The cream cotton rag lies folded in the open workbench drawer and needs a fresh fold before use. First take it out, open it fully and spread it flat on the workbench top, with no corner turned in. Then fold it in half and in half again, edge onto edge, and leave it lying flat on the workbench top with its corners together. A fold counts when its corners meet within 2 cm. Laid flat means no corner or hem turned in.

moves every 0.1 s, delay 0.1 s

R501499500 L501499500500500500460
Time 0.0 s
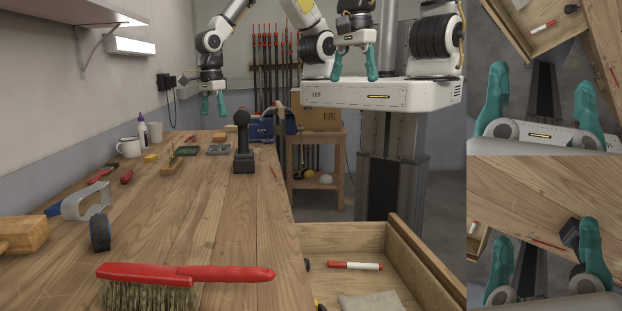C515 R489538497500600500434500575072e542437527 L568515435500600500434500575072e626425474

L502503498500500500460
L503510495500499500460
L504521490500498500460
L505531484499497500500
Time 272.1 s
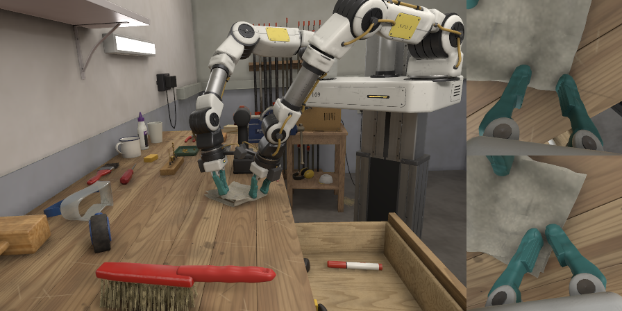C515 R494589470520598496477500403004e512485524 L518592474477594525575500566028e575480450

R494505509
R492501510
R492499510
R493499510
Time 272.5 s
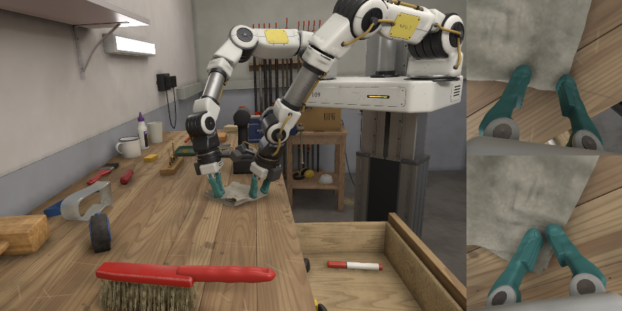C515 R491591474520598495477500403004e512487525 L518592474477594525575500566028e575480450

R494499509
R496499505
R499499502
hold
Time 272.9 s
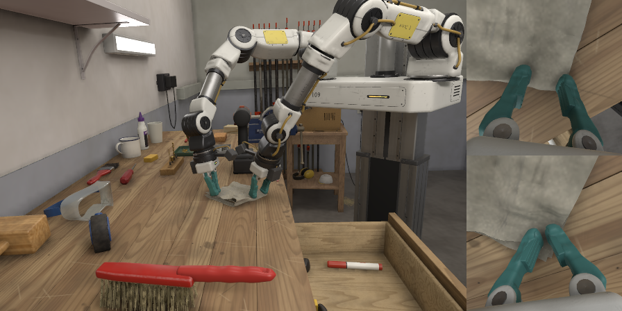C515 R488591476520598495477500403004e511488527 L518592474477594525575500566028e575480450

hold
R501500500
R500501500
R499501501
R497500501
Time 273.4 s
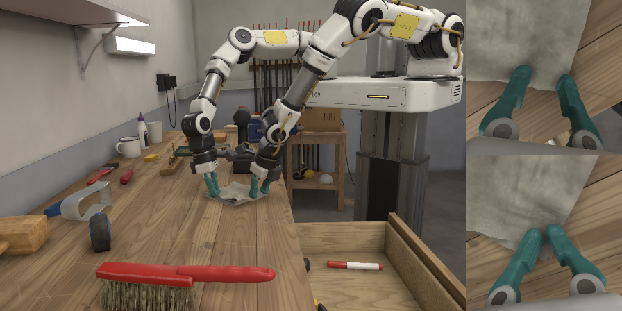C515 R488592476520598495477500403004e511488527 L518592474477594525575500566028e575480450

R497500502
R497499502
hold
hold
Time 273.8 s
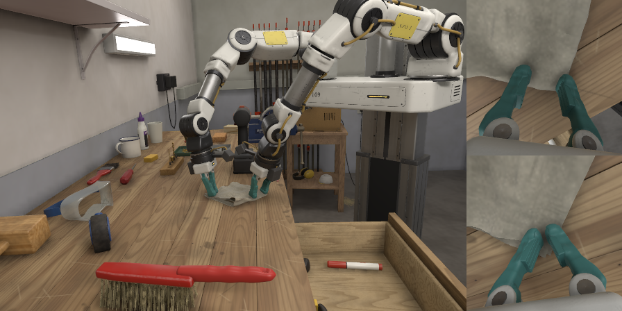C515 R486592477520598495477500403004e511489528 L518592474477594525575500566028e575480450

hold
R501500500 L501493499501500500500
L499486497502500501500
R501500500 L489482490503500503500
L477483483504500504500
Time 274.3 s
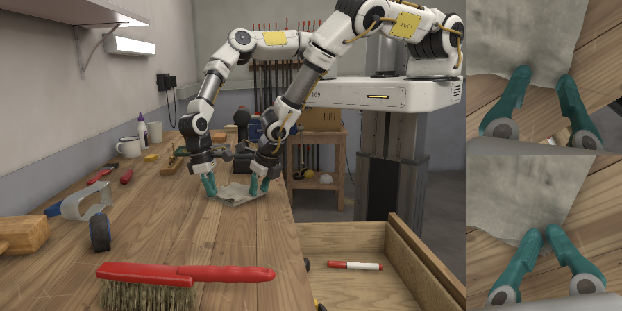C515 R486592477520598495477500403004e511489528 L518589474477594527575500566028e576478449

L471490478505500504500
L471498478504500503500
L480508484503499502500
L490514491
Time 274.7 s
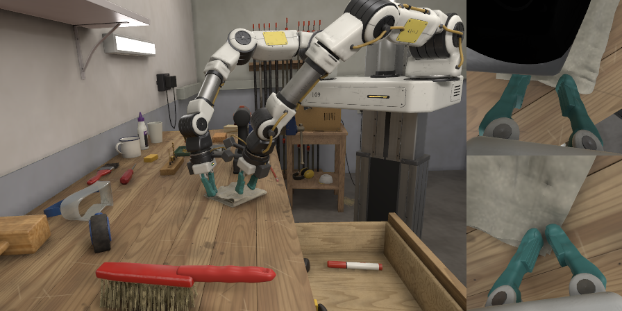C515 R486592477520598495477500403004e511489528 L507585465472591532575500566028e579484443

L497513497
L500510499500500501500
L502507499
L503506498
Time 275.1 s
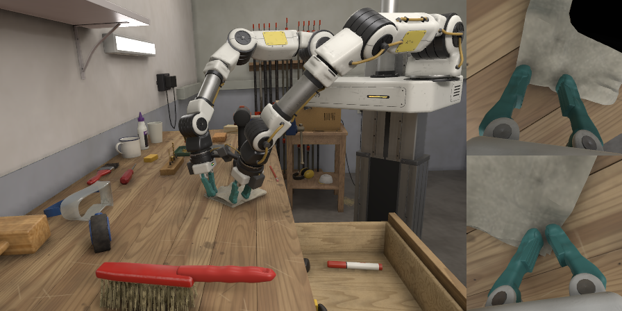C515 R486592477520598495477500403004e511489528 L504590463471590533575499567028e578492443

L502503499
hold
hold
R501494500500500501500 L502497499498500499500
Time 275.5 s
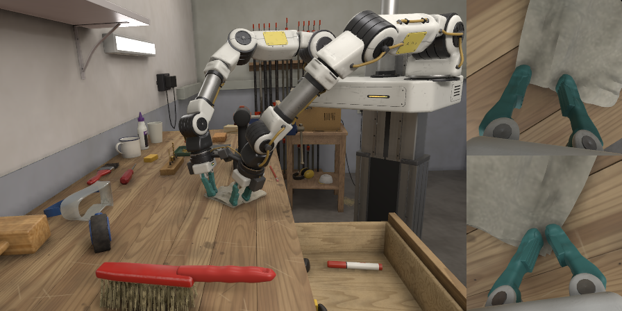C515 R486592477520598495477500403004e511489527 L504591463471590533575500567028e578492443

R501487500501501502500 L503489498497499497500
R500476500501502503500 L504475498494499495500
R499467502502503505540e502473505 L508464496492498493540
R492463506502504506540 L518460492490498491540
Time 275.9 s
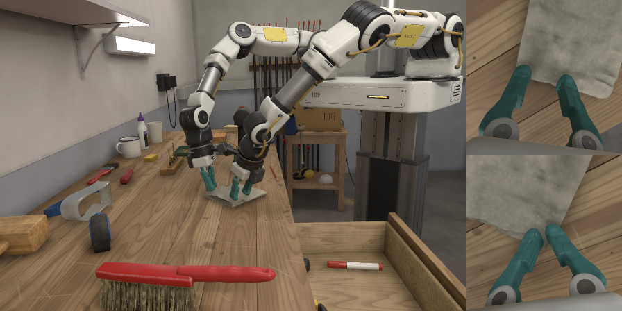C515 R485586477517599496475500403004e511484528 L505585462475593527574500567028e577487444

R485464509502504506540 L528462487489497489540
R479469511502504506540 L536467483488497489540
R476474513503504506540e505484501 L540472481488497490534
R476478514503503506527e505487497 L540476481490498490500
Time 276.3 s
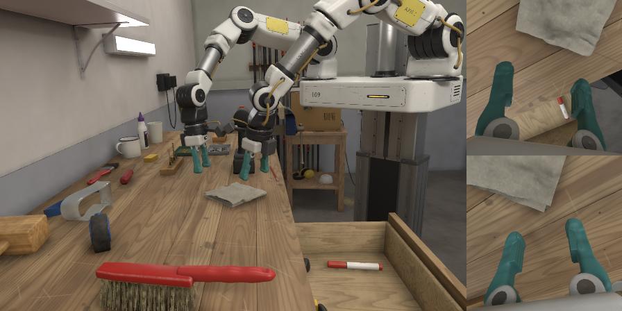C515 R478572481507600498469500405050e513473531 L517571457488598512571500571068e579467450

R478480512502503505500e504490498 L536479483491498491500
R484485509501502504500 L528484488493499493500
R490490506501501503500 L519489492495499495500
R496495504 L511494496
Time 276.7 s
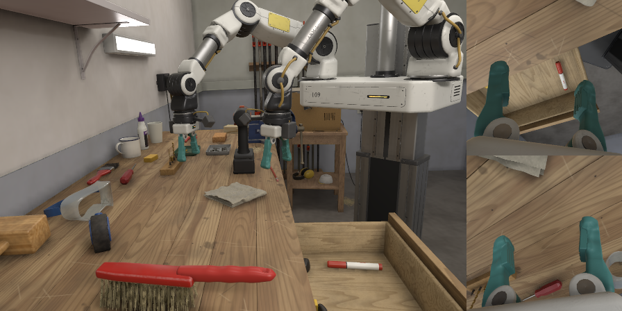C515 R469565485501600500466500406072e514468531 L529563451498600501569500572072e584455454

R499497501
hold
hold
hold
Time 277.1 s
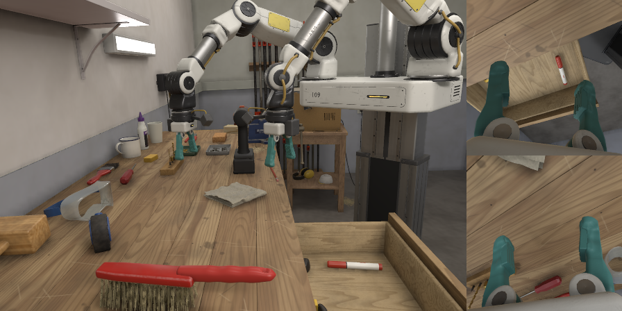C515 R468565485500600500466500406072e514468532 L531563451500600500569500573072e585453455

hold
hold
hold
hold
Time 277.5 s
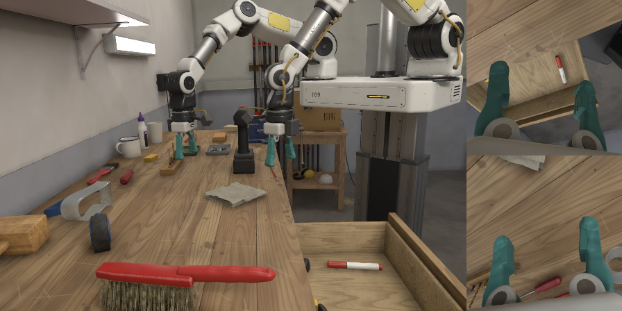C515 R468565485500600500466500406072e514468532 L531563451500600500569500573072e585453455

hold
hold
hold
hold
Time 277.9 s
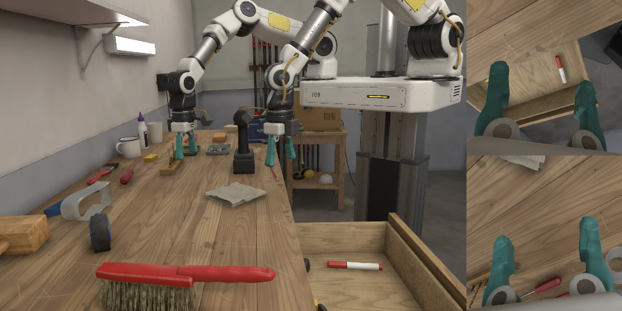C515 R468565485500600500466500406072e514468532 L531563451500600500569500573072e585453455

done
